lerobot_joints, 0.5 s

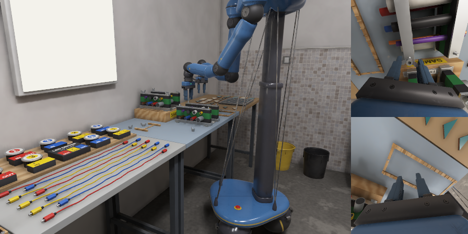R joints 50 -4 115 0 -111 -150, 286 -461 161, 0 0 -100, -98 -17 0, 34. L joints -53 31 65 0 -96 5, 402 -214 148, 0 0 -100, 74 67 0, 41. Torso joints 806. Base. Camera 460 1657 456, 2 -97 -23, -100 -2 -1
{"right_j1.pos": 50.0, "right_j2.pos": -4.3, "right_j3.pos": 115.3, "right_j4.pos": 0.0, "right_j5.pos": -110.9, "right_j6.pos": -150.0, "right_grip.pos": 37, "left_j1.pos": -53.2, "left_j2.pos": 30.6, "left_j3.pos": 65.3, "left_j4.pos": -0.2, "left_j5.pos": -95.8, "left_j6.pos": 5.1, "left_grip.pos": 43, "t1.pos": 805.6, "forward.pos": 0.0, "left.pos": 0.0, "turn_left.pos": 0.0}

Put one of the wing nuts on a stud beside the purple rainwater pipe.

{"right_j1.pos": 50.0, "right_j2.pos": -4.3, "right_j3.pos": 115.3, "right_j4.pos": 0.0, "right_j5.pos": -110.9, "right_j6.pos": -150.0, "right_grip.pos": 37, "left_j1.pos": -53.2, "left_j2.pos": 30.5, "left_j3.pos": 63.8, "left_j4.pos": -0.2, "left_j5.pos": -94.2, "left_j6.pos": 5.1, "left_grip.pos": 33, "t1.pos": 805.6, "forward.pos": -0.1, "left.pos": -0.1, "turn_left.pos": 0.0}
